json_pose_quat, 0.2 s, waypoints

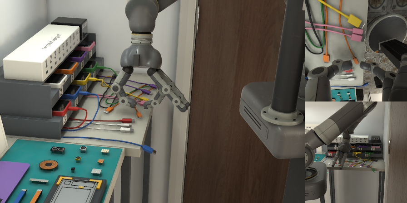R 270 417 875, -22 3 -98, -35 -93 5, 18, tips 0 -22 158, 30 125 157, 0 20 160, -30 125 157. Base. Camera -944 607 1415, 90 -17 -39, -17 -99 4
{"arm": {"position": [0.270, 0.417, 0.875], "rotation": [0.007, 0.977, -0.181, -0.111], "gripper": 0.018, "thumb": [0.000, -0.022, 0.158], "index": [0.030, 0.125, 0.157], "middle": [0.000, 0.020, 0.160], "ring": [-0.030, 0.125, 0.157]}, "base": [0.000, 0.000, 0.000]}

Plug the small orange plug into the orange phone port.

{"arm": {"position": [0.274, 0.418, 0.864], "rotation": [0.009, 0.980, -0.169, -0.106], "thumb": [0.000, -0.022, 0.157], "index": [0.030, 0.124, 0.157]}}
